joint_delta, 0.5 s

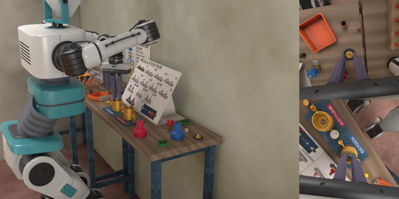R joints 104 1 -105 100 -78 74 -129, 348 61 78, 0 0 -100, -69 72 0, 13. L joints 98 69 -109 107 89 -78 36, 426 365 39, 1 0 -100, 2 100 0, 24. Torso joints 255. Base. Camera -354 -1477 629, 47 82 -32, 87 -50 0

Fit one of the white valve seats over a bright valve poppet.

R495498496496495497499496 B500500500
